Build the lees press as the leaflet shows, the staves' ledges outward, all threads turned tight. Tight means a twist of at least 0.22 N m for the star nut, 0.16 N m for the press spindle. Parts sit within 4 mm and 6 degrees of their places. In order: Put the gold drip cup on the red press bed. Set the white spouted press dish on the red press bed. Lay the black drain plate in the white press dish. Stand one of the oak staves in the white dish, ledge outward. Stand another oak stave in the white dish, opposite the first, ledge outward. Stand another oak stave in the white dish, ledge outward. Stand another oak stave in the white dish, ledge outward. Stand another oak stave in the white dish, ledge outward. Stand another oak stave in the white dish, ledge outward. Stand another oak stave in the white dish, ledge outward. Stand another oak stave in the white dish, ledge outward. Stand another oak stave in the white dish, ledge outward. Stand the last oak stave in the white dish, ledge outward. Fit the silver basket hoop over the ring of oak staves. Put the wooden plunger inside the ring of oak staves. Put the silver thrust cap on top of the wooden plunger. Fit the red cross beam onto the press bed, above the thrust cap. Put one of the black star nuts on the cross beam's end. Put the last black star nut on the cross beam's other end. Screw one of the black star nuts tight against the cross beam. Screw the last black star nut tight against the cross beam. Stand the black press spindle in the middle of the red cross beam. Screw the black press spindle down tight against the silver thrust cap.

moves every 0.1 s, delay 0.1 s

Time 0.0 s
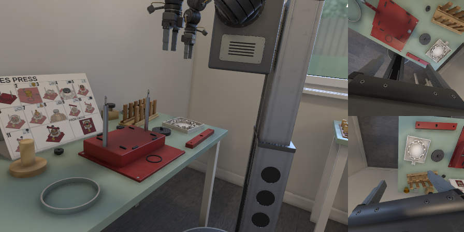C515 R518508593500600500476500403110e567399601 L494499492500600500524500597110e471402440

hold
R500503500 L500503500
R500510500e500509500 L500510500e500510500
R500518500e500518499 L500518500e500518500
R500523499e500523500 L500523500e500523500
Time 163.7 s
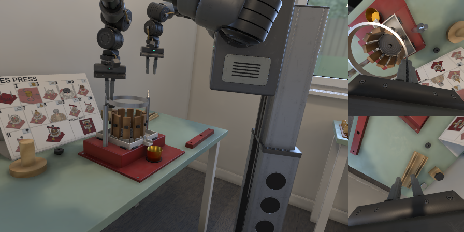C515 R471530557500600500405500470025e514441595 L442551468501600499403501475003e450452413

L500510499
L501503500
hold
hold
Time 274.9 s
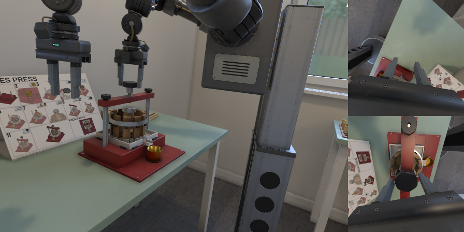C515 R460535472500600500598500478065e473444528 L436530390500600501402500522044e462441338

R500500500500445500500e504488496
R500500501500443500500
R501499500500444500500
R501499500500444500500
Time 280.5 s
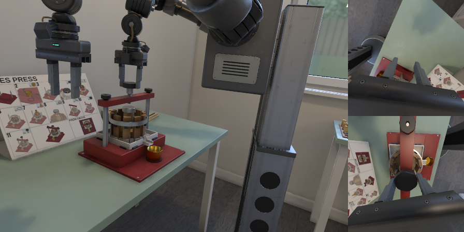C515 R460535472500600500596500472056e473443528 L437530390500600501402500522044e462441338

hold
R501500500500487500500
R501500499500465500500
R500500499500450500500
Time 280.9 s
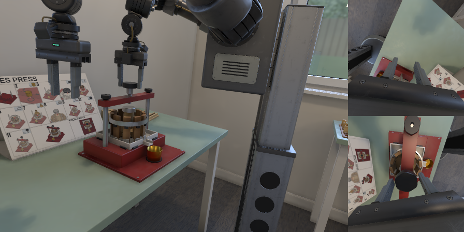C515 R460535472500600500598500479065e473443528 L436530390500600501402500522044e462441338

R500500500500445500500e504488495
R500499500500444500500
R501499500500442500500
R501500500500443500500
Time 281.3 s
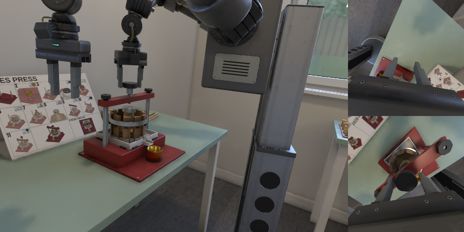C515 R460535472500600500584500554065e475439526 L436530390500600501402500522044e462441338

R500500500500444500500e505489495
R500500500500444500500
R500499500500443500500
R501499500500443500500e505489495
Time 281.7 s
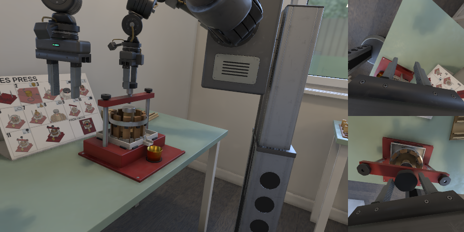C515 R460535472500600500506500600065e477435524 L436530390500600501402500522044e462441338

R500500501500443500500
R500500500500444500500
R500500500500444500500e506489493
R500500501500443500500
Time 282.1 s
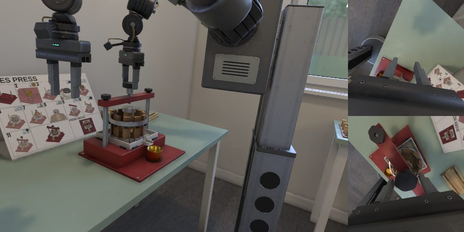C515 R460535472500600500430500571065e478431521 L436530390500600501402500522044e462441338

R500499500500443499500
R501500500500444499500e506490491
R500500500500444500500e502495496
R500500500500443500500
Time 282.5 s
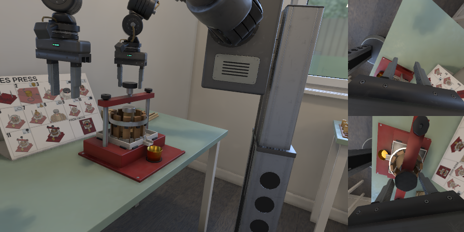C515 R460535472500600500400500495065e481426517 L436530390500600501402500522044e462441338

R500500500500444500500e500500500
R500500501500456500500e498504504
R500499500500479500500
R500499501500494500500
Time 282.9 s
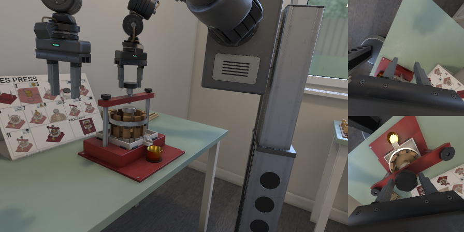C515 R460535472500600500427500431065e481427517 L436530390500600501402500522044e462441338

hold
hold
R500500500500501500460
R500500500500501500460
R500500500500500500460
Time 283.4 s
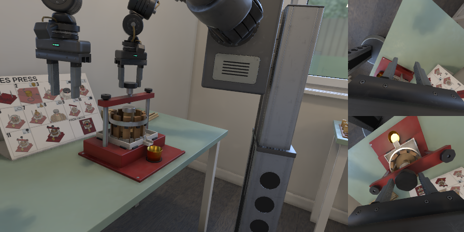C515 R460535472500600500428500430065e481427518 L436530390500600501402500522044e462441338

R500500500500500500460
R501500500500500499490
R501500500500500499490
R501500500500512500490
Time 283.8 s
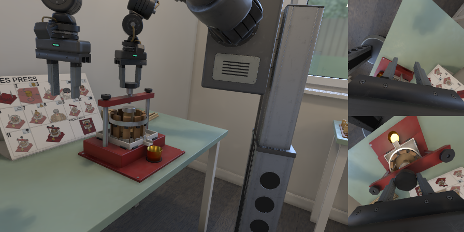C515 R460535472500600500428500431055e481427518 L436530390500600501402500522044e462441338

R501500500500535500500
R501501500500551500500
R501501500500556500500
R501501500500557500500
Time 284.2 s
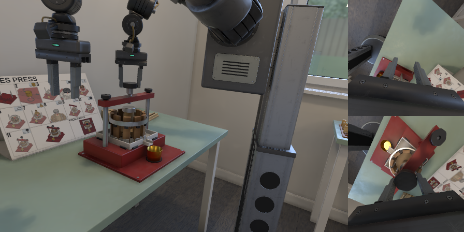C515 R460535472500600500403500477055e479429520 L436530390500600501402500522044e462441338

R500501500500556500500e496508507
R500501500500557500500
R500501500500557500500
R500501500500557501500
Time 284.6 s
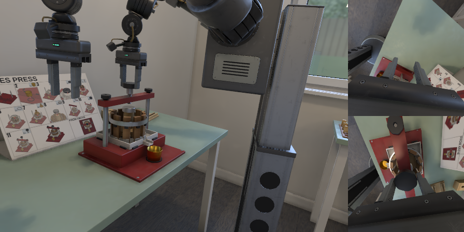C515 R460535472501600500412500548055e477433523 L437530390500600501402500522044e462441338

R500501500500556501500
R500501500500557501500e496509505
R500501500500557501500
R500501500500557501500
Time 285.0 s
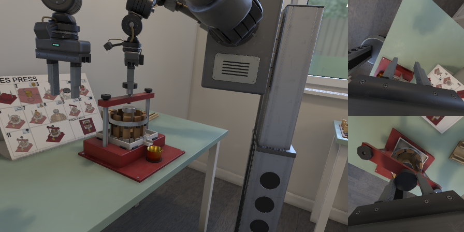C515 R460536472500600500487500599055e475438526 L436530390500600501402500522044e462441338

R500501500500557501500
R500501501500557500500
R500501501500557500500e498507503
R500501501500557500500
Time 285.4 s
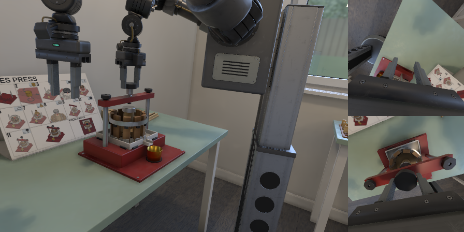C515 R460536472500600500557500582055e473443527 L436530390500600501402500522044e462441338

R500501501500557500500e500499499
R500501501500557500500
R500501501500557501500e499503500
R500501501500543501500e500501500
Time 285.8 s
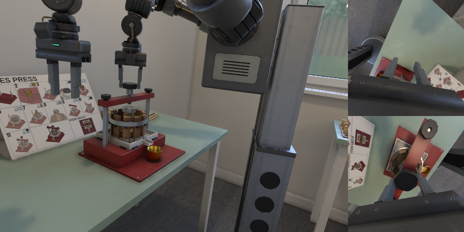C515 R460536472500600500599500512055e473444528 L437530390500600501402500522044e462441338

R500501501500522500500
hold
hold
hold
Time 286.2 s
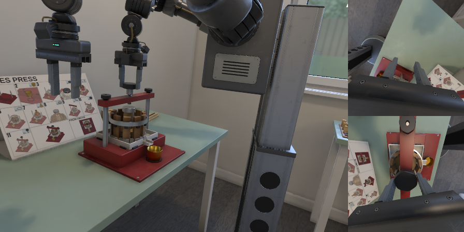C515 R460536472500600500596500472055e473445528 L437530390500600501402500522044e462441338

R500500501500500500510
hold
hold
hold
R501500500500487500500
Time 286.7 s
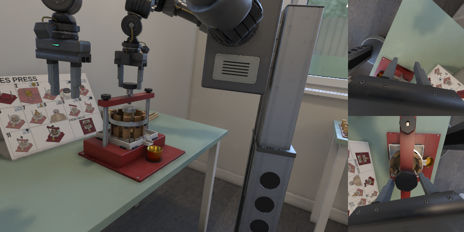C515 R460536472500600500596500472065e473445528 L436530390500600501402500522044e462441338

R501500500500465500500
R500500500500449500500e504488495
R500500500500444500500
R500500500500443500500
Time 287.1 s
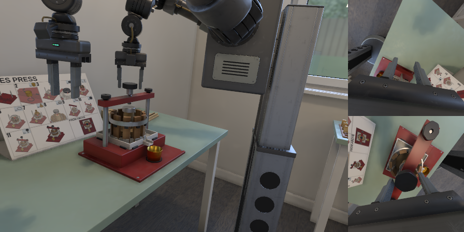C515 R460536472500600500597500525065e473442527 L436530390500600501402500522044e462441338

R500500499500442500500
R500500500500444500500e504490495
R501499500500444500500
R501499500500443500500
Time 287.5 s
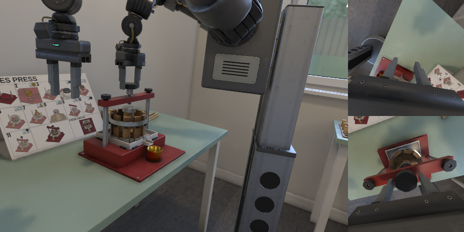C515 R460536472500600500555500584065e475438525 L436530390500600501402500522044e462441338

R500500500500443500500e505488495
R500500501500444500500
R500500501500444500500
R501500500500444500500e505489493
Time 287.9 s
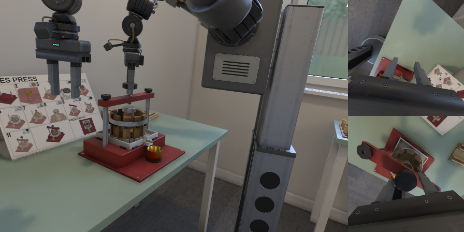C515 R460536472500600500464500593065e477433522 L436530390500600501402500522044e462441338

R500500500500444500500
R500499500500444500500
R500499500500443499500e506490492
R500500500500443499500
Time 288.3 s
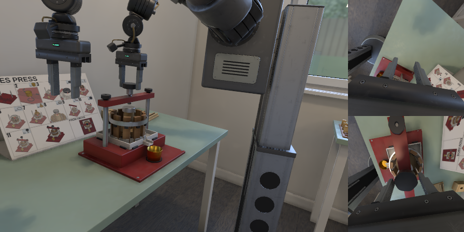C515 R460536472500600500407500536065e479429520 L436530390500600501402500522044e462441338

R500500500500444500500e502496497
R500500500500443500500
R500500501500443500500e501499500
R500500501500455500500e498504504
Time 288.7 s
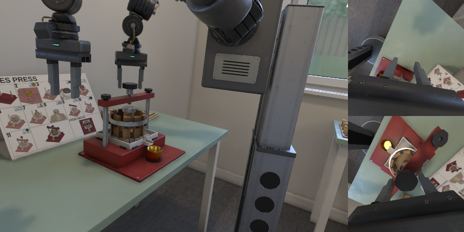C515 R460536472500600500411500455065e481427517 L436530390500600501402500522044e462441338

R500500500500478500500
hold
hold
hold
R501499500500500500460
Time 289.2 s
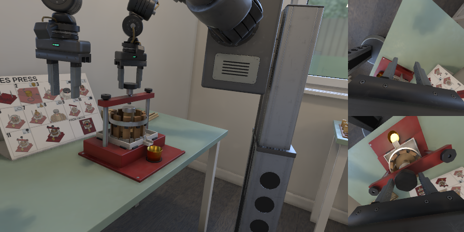C515 R460536472500600500428500431065e480428518 L436530390500600501402500522044e462441338

R501499500500500500460
R500500500500500500460
R500500500500500500460
R500500501500500499490
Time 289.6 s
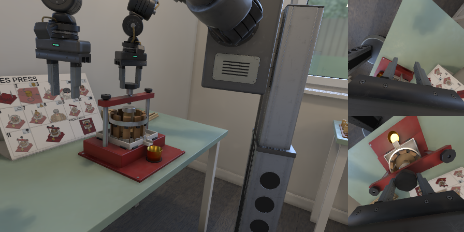C515 R460536472500600500428500431055e480427518 L436530390500600501402500522044e462441338

R500500501500500499490
R500500501500512500490
R500501501500535500500
R500501501500551500500
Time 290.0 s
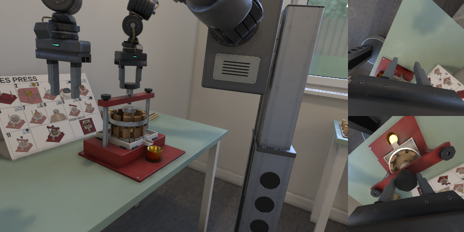C515 R460536472500600500419500441055e480428518 L437530390500600501402500522044e462441338

R500501501500555500500
R500501501500556500500
R500501501500557500500e496509507
R500501501500557500500
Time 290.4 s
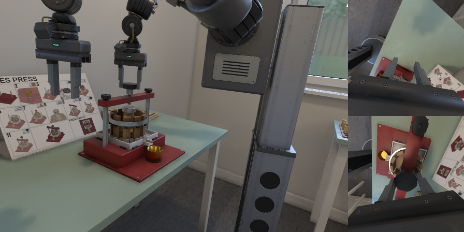C515 R460536472500600500402500518055e477433522 L436530390500600501402500522044e462441338

R500501501500558500500
R500501501500556501500
R500501501500557501500
R500501500500557501500e496509504
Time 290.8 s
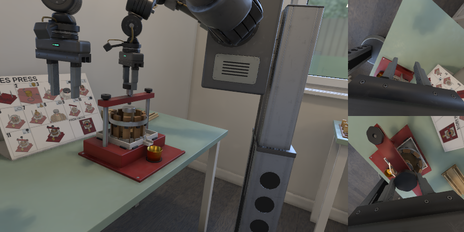C515 R460536472500600500448501586055e475437525 L436530390500600501402500522044e462441338

R500501500500556501500
R500501500500556501500
R500501500500556500500
R500501500500556500500e497509503
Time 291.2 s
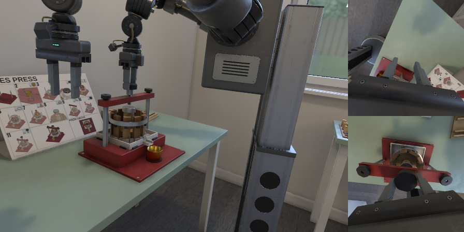C515 R460536472500600500529500596055e474442527 L436530390500600501402500522044e462441338

R500501500500556500500
R500501500500557500500
R500501500500557500500e500499499
R500501500500557500500
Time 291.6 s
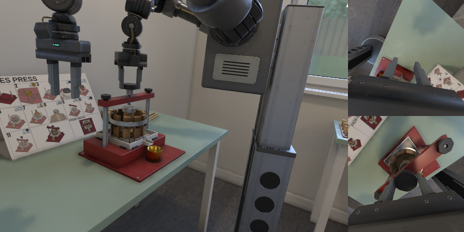C515 R460537472500600500590500543055e472446528 L436530390500600501402500522044e462441338

R500501500500557500500e499503500
R500501500500544500500e500500499
R500501500500523500500
hold
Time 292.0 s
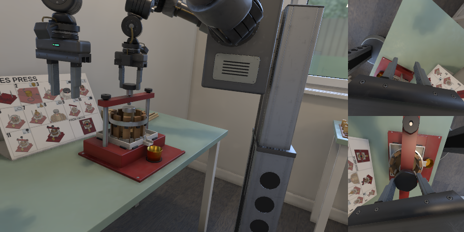C515 R460537472500600500597500474055e472445528 L437530390500600501402500522044e462441338

hold
hold
R500501500500499500510
hold
hold
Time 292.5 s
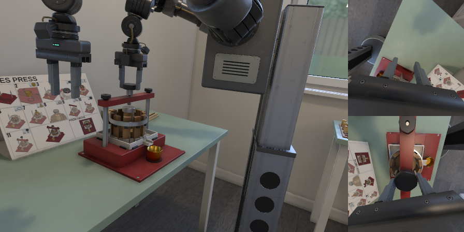C515 R460537472500600500596500472055e472445528 L437530390500600501402500522044e462441338

hold
R500499500500488500500
R501499500500465500500
R501500501500449500500
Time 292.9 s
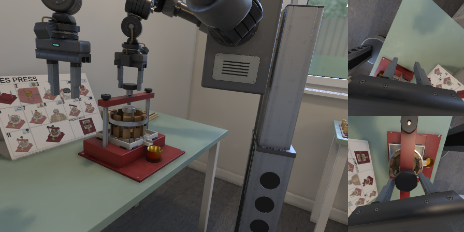C515 R460537472500600500598500479065e472445528 L436530390500600501402500522044e462441338

R500500500500443500500e504488496
R500499500500444500500
R500499500500444500500
R500500500500444500500e504489495
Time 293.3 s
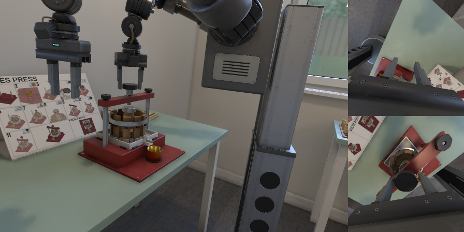C515 R460537472500600500584500554065e474441526 L436530390500600501402500522044e462441338

R501500500500443500500
R501500500500443500500
R500500500500443500500e505489495
R500500501500444500500
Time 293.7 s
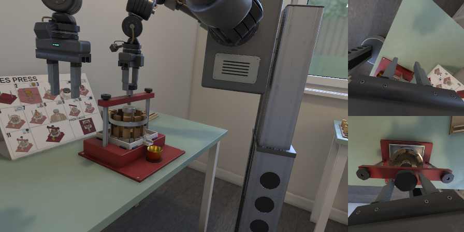C515 R460537472500600500526500597065e475437524 L436530390500600501402500522044e462441338

R500500501500444500500
R500499500500443500500e505489493
R500500500500443500500
R500500500500443500500
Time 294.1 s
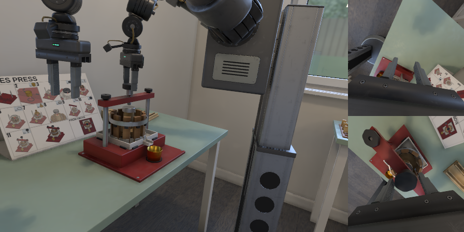C515 R460537472500600500437500578065e478432521 L436530390500600501402500522044e462441338

R501500500500444499500e506490492
R500499500500444499500
R500499500500443500500
R500499500499443500500e501498500
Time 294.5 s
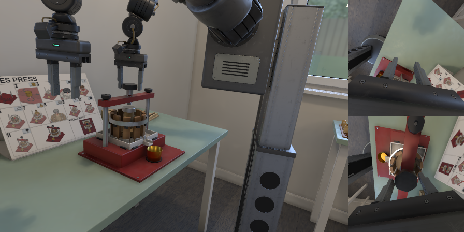C515 R460537472501600500400501505065e480428518 L436530390500600501402500522044e462441338

R501500500500444500500
R500501501500457500500e499501500
R500500501500478500500
R500500500
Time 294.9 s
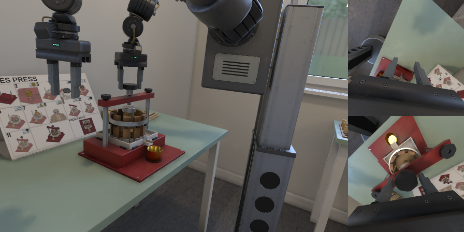C515 R460537472500600500425500434065e481427517 L436530390500600501402500522044e462441338

hold
R500500500500500500500
hold
hold
R501500500500500500460
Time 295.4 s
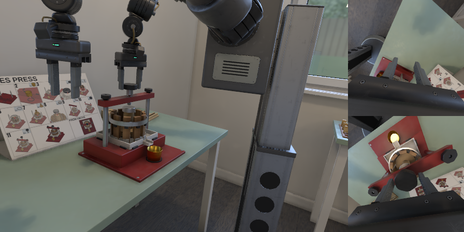C515 R460537472500600500428500430065e480427517 L436530390500600501402500522044e462441338

R501500500500500500460
R500500500500500500460
R501500501500500500490
R501500501500513500490
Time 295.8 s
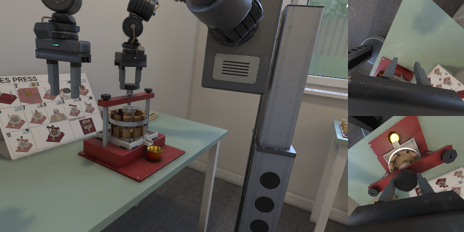C515 R460537472500600500428500430055e480427517 L436530390500600501402500522044e462441338

R501500500500535500490
R501500500500551500500
R501500500500556500500
R501500500500557500500
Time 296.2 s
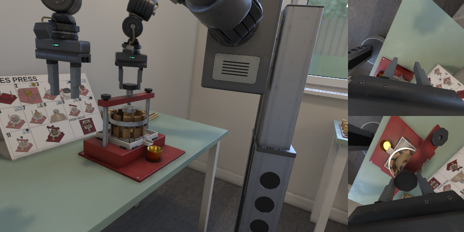C515 R460537472500600500403500478055e479430519 L436530390500600501402500522044e462441338

R500500500500556500500e496509507
R500500500500556500500
R500500500500557500500
R500500500500557500500
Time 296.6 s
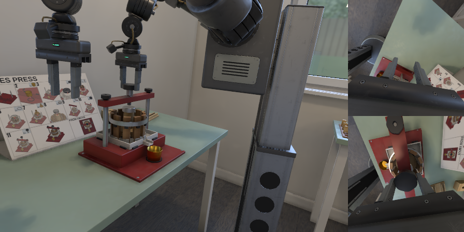C515 R460537472500600500418500557055e477434522 L437530390500600501402500522044e462441338

R500500500500557500500e496509507
R500500500500557501500
R500500500500557501500
R500500500500556501500
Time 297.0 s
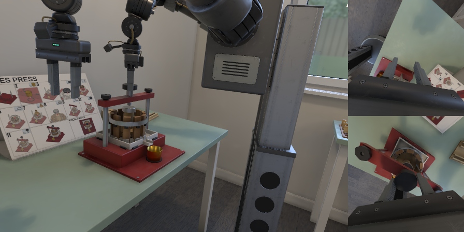C515 R460537472500600500488500599055e475439525 L436530390500600501402500522044e462441338

R500500500500557501500e497508504
R500500500500556501500
R500500500500557501500
R500500500500556501500
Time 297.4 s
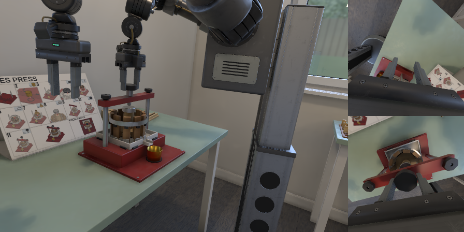C515 R460537472500600500566500576055e473443527 L436530390500600501402500522044e462441338

R500500500500556501500e498506503
R500500501500556501500e501497500
R500500501500557501500e501497500
R500500501500544501500
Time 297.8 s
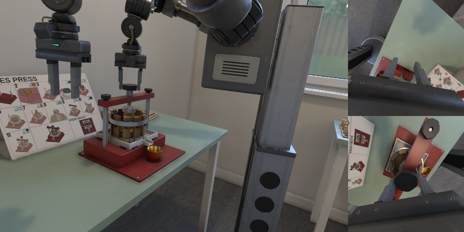C515 R460538472500600500599500512055e472446527 L436530390500600501402500522044e462441338

R500500501500522501500
R500500501500506501500
hold
hold
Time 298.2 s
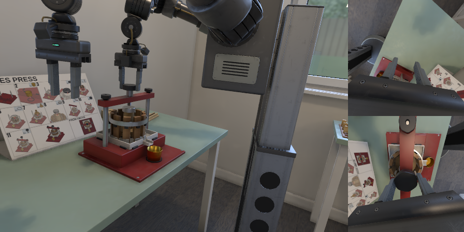C515 R460538472500600500596500472055e472447528 L436530390500600501402500522044e462441338

R500500501500500501510
hold
hold
hold
R500500499500487500500
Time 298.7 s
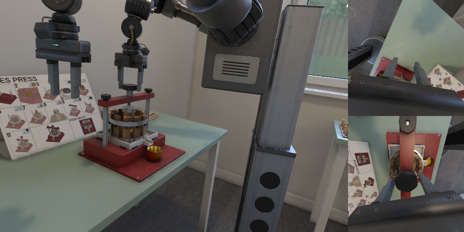C515 R460538472500600500596500472065e472447528 L436530390500600501402500522044e462441338

R500500499500465500500
R500500500500449500500e503489497
R501500501500444500500
R501499500500443500500
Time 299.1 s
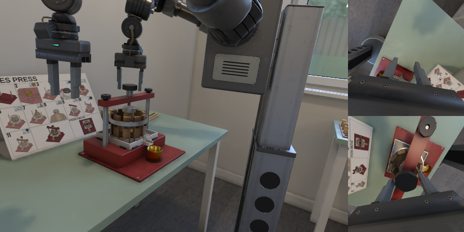C515 R460538472500600500599500515065e473444527 L436530390500600501402500522044e462441338

R501499500500444500500
R500500500500444500500e505488494
R500500500500443500500
R500500500500443500500
